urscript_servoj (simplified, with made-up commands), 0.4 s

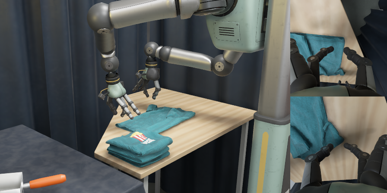R joints 22 -7 -10 79 -11 -102 27, 580 -99 831, 0 1 -100, 100 -7 0, 27, tips 0 -23 145, 23 101 131, 0 21 147, -23 98 133. L joints 78 37 -108 86 -57 0 -42, 529 183 821, -3 -18 -98, 100 0 -3, 25, tips 0 22 145, 23 -102 129, 0 -20 146, -23 -101 131. Torso joints 815. Base. Camera -550 1260 1353, 62 -73 -29, -76 -65 1
right: servoj([0.3853, -0.1209, -0.1739, 1.3782, -0.2006, -1.7718, 0.4690])
right: rq_move(201)
right: set_thumb([0.000, -0.023, 0.145])
right: set_index([0.023, 0.101, 0.131])
right: set_middle([0.000, 0.021, 0.147])
right: set_ring([-0.023, 0.098, 0.133])
left: servoj([1.3544, 0.6441, -1.8894, 1.5043, -0.9891, -0.0054, -0.7256])
left: rq_move(205)
left: set_thumb([0.000, 0.022, 0.145])
left: set_index([0.023, -0.102, 0.129])
left: set_middle([0.000, -0.020, 0.146])
left: set_ring([-0.023, -0.101, 0.131])
set_torso([0.815])
set_base([0.000, 0.000, 0.0000])

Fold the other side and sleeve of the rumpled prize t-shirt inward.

right: servoj([0.3906, -0.1212, -0.1607, 1.3589, -0.2199, -1.7624, 0.4374])
right: set_thumb([0.000, -0.024, 0.145])
right: set_index([0.023, 0.103, 0.129])
right: set_middle([0.000, 0.022, 0.146])
right: set_ring([-0.023, 0.103, 0.129])
left: servoj([1.3491, 0.6303, -1.8896, 1.4843, -0.9858, -0.0021, -0.7295])
left: set_index([0.023, -0.102, 0.130])
left: set_ring([-0.023, -0.103, 0.129])
